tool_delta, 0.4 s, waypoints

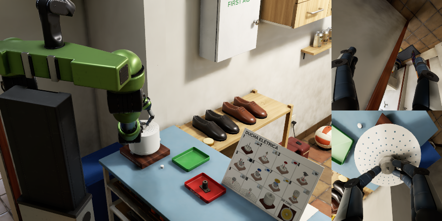R -138 1065 1763, 0 100 1, -100 0 9, 23, tips 0 -21 145, 12 20 147, -12 19 147. L -855 1017 1924, -21 88 43, -37 33 -87, 126, tips 0 75 145, 12 -74 147, -12 -74 147. Base. Camera 2129, -1 49 87, 100 2 0

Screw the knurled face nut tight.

R500500499500500410509t500496500i500504500m500505500 L500500500500500500500 B500500500
